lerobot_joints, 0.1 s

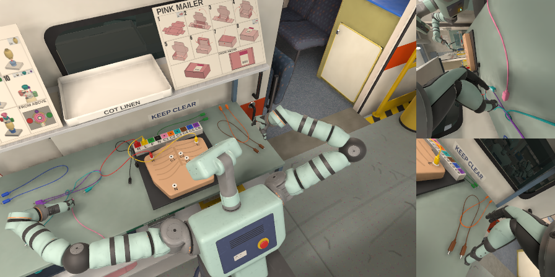R joints 77 137 -26 133 -86 71 -159, 439 -315 141, 0 0 -100, 100 0 0, 81, tips 13 -10 103, 18 89 104, 3 90 105. L joints 121 112 -113 60 -46 105 -8, 524 575 54, 70 -16 -70, 21 98 0, 16, tips 13 -19 104, 13 -60 105, 5 -36 62. Torso joints 57. Base. Camera -226 263 1096, 58 -27 -76, -44 -90 -2
{"right_j1.pos": 76.8, "right_j2.pos": 136.6, "right_j3.pos": -25.6, "right_j4.pos": 133.4, "right_j5.pos": -85.7, "right_j6.pos": 71.4, "right_j7.pos": -158.8, "right_grip.pos": 100, "right_thumb_x.pos": 12.6, "right_thumb_y.pos": -10.3, "right_thumb_z.pos": 103.3, "right_index_x.pos": 17.8, "right_index_y.pos": 89.0, "right_index_z.pos": 104.3, "right_middle_x.pos": 3.4, "right_middle_y.pos": 89.6, "right_middle_z.pos": 105.3, "left_j1.pos": 120.7, "left_j2.pos": 112.2, "left_j3.pos": -112.7, "left_j4.pos": 59.7, "left_j5.pos": -45.6, "left_j6.pos": 105.3, "left_j7.pos": -7.7, "left_grip.pos": 20, "left_thumb_x.pos": 12.7, "left_thumb_y.pos": -19.1, "left_thumb_z.pos": 104.2, "left_index_x.pos": 13.1, "left_index_y.pos": -59.6, "left_index_z.pos": 105.4, "left_middle_x.pos": 5.1, "left_middle_y.pos": -36.3, "left_middle_z.pos": 62.0, "t1.pos": 57.4, "forward.pos": 0.0, "left.pos": 0.0, "turn_left.pos": 0.0}

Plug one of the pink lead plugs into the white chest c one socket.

{"right_j1.pos": 76.7, "right_j2.pos": 136.5, "right_j3.pos": -25.6, "right_j4.pos": 133.4, "right_j5.pos": -85.7, "right_j6.pos": 71.4, "right_j7.pos": -158.7, "right_grip.pos": 100, "right_thumb_x.pos": 12.6, "right_thumb_y.pos": -10.3, "right_thumb_z.pos": 103.3, "right_index_x.pos": 17.8, "right_index_y.pos": 89.0, "right_index_z.pos": 104.3, "right_middle_x.pos": 3.4, "right_middle_y.pos": 89.6, "right_middle_z.pos": 105.3, "left_j1.pos": 119.6, "left_j2.pos": 111.3, "left_j3.pos": -113.7, "left_j4.pos": 59.5, "left_j5.pos": -43.5, "left_j6.pos": 104.1, "left_j7.pos": -8.6, "left_grip.pos": 20, "left_thumb_x.pos": 13.1, "left_thumb_y.pos": -18.8, "left_thumb_z.pos": 103.9, "left_index_x.pos": 13.0, "left_index_y.pos": -59.7, "left_index_z.pos": 105.6, "left_middle_x.pos": 4.7, "left_middle_y.pos": -36.5, "left_middle_z.pos": 61.7, "t1.pos": 57.4, "forward.pos": 0.1, "left.pos": 0.0, "turn_left.pos": 0.0}
